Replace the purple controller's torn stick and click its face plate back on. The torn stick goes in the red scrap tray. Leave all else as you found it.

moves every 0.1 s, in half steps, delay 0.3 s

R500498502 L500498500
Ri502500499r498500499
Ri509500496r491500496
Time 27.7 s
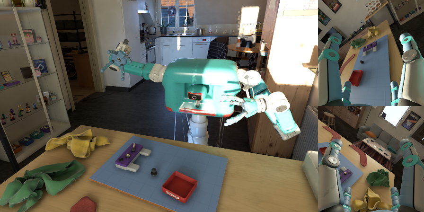C525 R445556482498521402404527508126t500427623i572500623m500572623r428500623e418576593 L566601444403521509507488599126t500573623i573500623m500427623r427500623e657642470

Ri512500494r488500494
Ri520500487r480500487
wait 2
Ri506500496r494500496
hold
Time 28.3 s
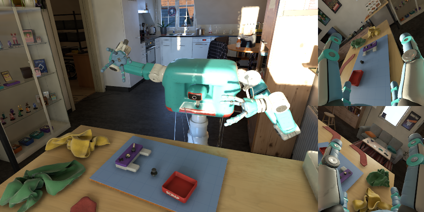C525 R445556482498521402404527508126t500427623i590500613m500572623r410500613e418576593 L566601444403521509507488599126t500573623i573500623m500427623r427500623e657642470

hold
Lt500493503i496500502m500504502r504500502
Lt500469509i483500506m500517506r517500506
Lt500442506i464500509m500536509r536500509
Lt500424491i455500506m500545506r545500506
Lt500435480i460500502m500540502r540500502
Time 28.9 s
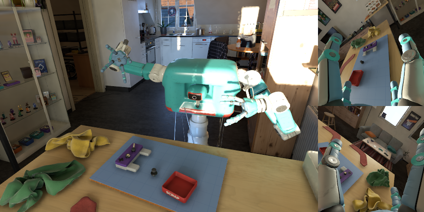C525 R445556482498521402404527508126t500427623i596500608m500572623r404500608e418576593 L566601444403521509507488599117t500563627i568500625m500432625r432500625e657642470

Li474500499m500526499r526500499
Li493500499m500508499r507500499
Lt500496497i497500499m500500499r503500499
Lt500501500i495500493m500508492r505500493
Lt500512507i494500479m500511478r506500479
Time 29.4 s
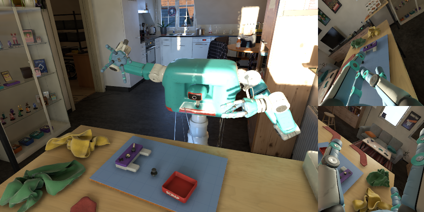C525 R445556482498521402404527508126t500427623i596500608m500572623r404500608e418576593 L566601444403521509507488599000t500482615i521500631m500476632r479500631e657642470

Lt500517509i499500465m500505465r501500465
Lt500514507i505500469m500503468r495500469
Lt500509504i507500481r493500481
Lt500504501i503500492m500498490r497500492
Lt500504501i503500497m500497495r497500497
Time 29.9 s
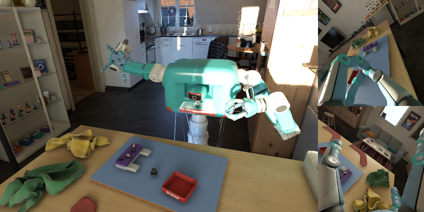C525 R445556482498521402404527508126t500427623i596500608m500572623r404500608e418576593 L566601444403521509507488599000t500495622i514500599m500484602r486500599e657642470

Rt500501500m500499500
R498488498494500510500t500509500m500491500 L498496500502500500500
R494474494485498523500t500512500m500488500 L492492496506498498500
R488460492474496539500t500511500m500489500 L488488490510496496500
R484448489466496553500t500508499m500490499 L485488487514496495500
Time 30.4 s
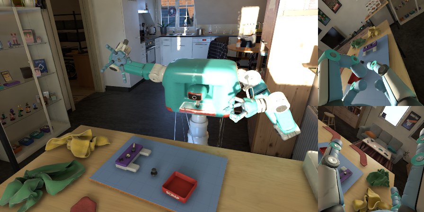C525 R444556481498520402403525507126t500430624i596500609m500569624r404500608e418576593 L566601444403521510507488599006t500500623i519500591m500481591r481500591e657642470

R488444490463496563500t500506500m500490500 L481486485518496495500
R494448492463498567500t500505500m500489500 L477484479520494493500
R502454496463500569500t500506500m500488500 L473484477522492491500
R508458500463500569500t500507500m500490500 L469484477526492491500
R514464501465502569500t500508500m500496500 L467486477528492491500
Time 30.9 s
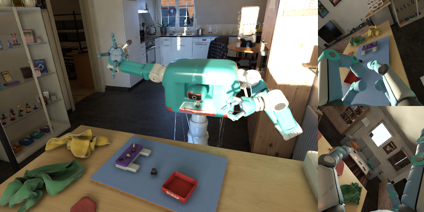C525 R442542478500489401403476503094t500445623i596500609m500552623r404500609e417578593 L561598440403524509502473596006t500500623i520500591m500480591r480500591e654637463

R520472501467504571500t500508500m500496500 L467486477528490491500
R526478501467504571500t500503500m500499500 L469486477528488491500
R532486503467504571500t500505499i498500502m500484497r502500502 L469488479528490491500
R538494502469504571500t500503500i500500499m500499500r500500499 L471490481528490491500
R540500500469506569500t500513498i498500501m500485497r502500501 L471492483528488489500
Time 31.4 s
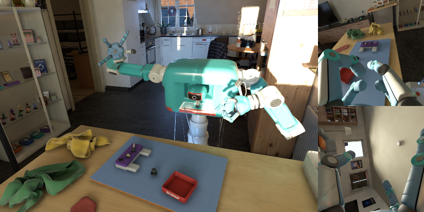C525 R447533478516462409437425521075t500455623i596500609m500543623r404500609e415583589 L552595433405530507491449586006t500500623i520500591m500480591r480500591e648629454

R544506500469506569500t500501500i500500499m500506501r500500499 L471492485528488491500
R546514500469504571500i503500497r497500497 L473492487528488491500
R548522496469504571500t500495501i503500497r497500497 L475494487526488491500
R550530494469504571500 L474496489526486491500
R550536494469504571500i503500497r497500497 L472498491526486491500e473488487
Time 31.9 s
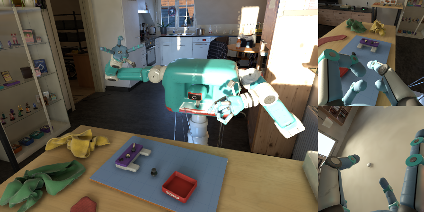C525 R459535478541455421496412548064t500461623i593500612m500537623r407500612e413593580 L544593428407537507477430567006t500500623i520500591m500480591r480500591e642622447

R548542492469504569500e498532458 L474498491526486491500
R546548490469502569500i503500497r497500497e498532460 L474500493528486491500
R547554488469500571500 L476502495528486491500
R545558488469500571500 L478502497526486493500
R539562486467500571500 L478504497524484493500
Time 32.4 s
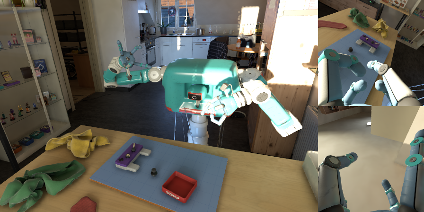C525 R473546476565468431547446570070t500458623i592500612m500541623r408500612e412601568 L537594425410543505463418543006t500500623i520500591m500480591r480500591e635618443

R535566483469498571500 L478506499526484491500
R531570481469496571500 L478508501526484491500
R525570479471494571500 L480506503526484491500
R521572477471494571500 L480508505526484491500
R513572477471492571500 L480510505524482493500
